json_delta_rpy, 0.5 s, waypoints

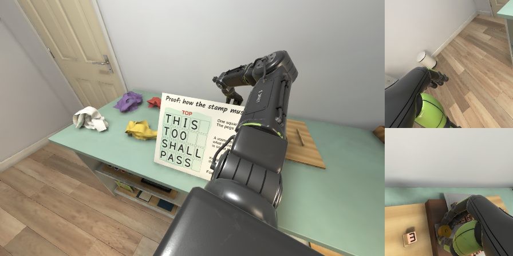R 196 -801 55, 0 1 -100, -57 -82 -1, 17, tips 15 30 124, 24 61 126, 6 62 126, -10 42 56, -22 41 51. L 525 267 245, 0 0 -100, -100 0 0, 96, tips 15 12 123, 21 -106 124, 4 -106 125, -13 -107 122, -28 -104 102. Base. Head -60 40. Camera 63 -76 486, 38 -66 -65, -87 -50 0

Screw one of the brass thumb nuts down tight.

{"right": {"position": {"x": 0.3, "y": -0.1, "z": 3.9}, "rotation": {"roll": -0.5, "pitch": -0.1, "yaw": 19.6}, "grip": 0.35, "thumb": {"thumb_x": 0.2, "thumb_y": -8.9, "thumb_z": 0.2}, "index": {"index_x": 0.0, "index_y": 9.9, "index_z": 0.1}, "middle": {"middle_x": 0.0, "middle_y": 9.7, "middle_z": 0.1}, "ring": {"ring_x": 1.1, "ring_y": -2.1, "ring_z": 3.1}, "little": {"little_x": 0.8, "little_y": -1.7, "little_z": 2.0}}, "left": {"position": {"x": -0.3, "y": 0.4, "z": 0.0}, "rotation": {"roll": -0.1, "pitch": 0.0, "yaw": 0.0}}, "base": {"forward": -0.1, "left": -0.1, "turn_left": 0.0}, "head": {"pan": 0.1, "tilt": -0.1}}
